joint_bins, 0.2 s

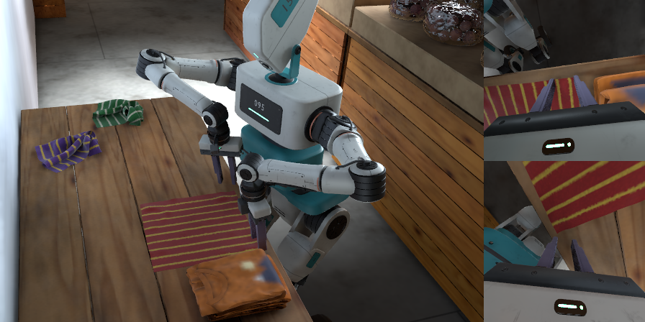R joints 104 19 -102 126 -71 74 -116, 230 -36 835, -21 1 -98, 60 -78 -14, 36. L joints 108 59 -112 126 -80 85 -134, 323 251 823, -15 5 -99, 32 95 0, 48. Torso joints 262. Base. Camera 1146 1174 1864, -53 -66 -53, -80 60 6

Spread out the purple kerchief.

140 135 136 133 137 134 145 77 137 132 137 130 135 135 127 96 128 128 128 128
